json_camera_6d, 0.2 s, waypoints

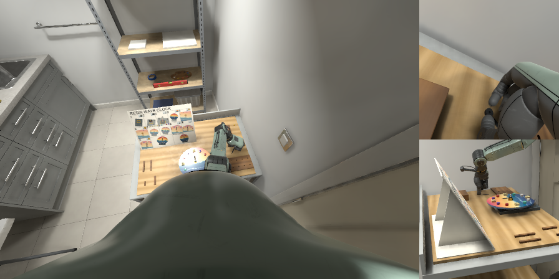R 196 58 1096, 0 53 85, 99 9 -5, 9, tips 22 36 128, 23 76 131, 8 52 89, -13 48 80. Base. Camera 971, 0 -53 -85
{"arm": {"position": [0.196, 0.058, 1.096], "rotation": [0.109, -0.844, 0.525, 0.994, 0.095, -0.055], "gripper": 0.009, "thumb": [0.022, 0.036, 0.128], "index": [0.023, 0.076, 0.131], "middle": [0.008, 0.052, 0.089], "ring": [-0.013, 0.048, 0.080]}, "base": [0.000, 0.000, 0.000]}

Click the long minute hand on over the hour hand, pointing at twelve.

{"arm": {"position": [0.196, 0.058, 1.096], "rotation": [0.109, -0.844, 0.525, 0.994, 0.095, -0.055], "gripper": 0.002, "thumb": [0.022, 0.041, 0.128], "index": [0.024, 0.071, 0.131], "middle": [0.008, 0.052, 0.089], "ring": [-0.013, 0.048, 0.079]}, "base": [0.000, 0.000, 0.000]}
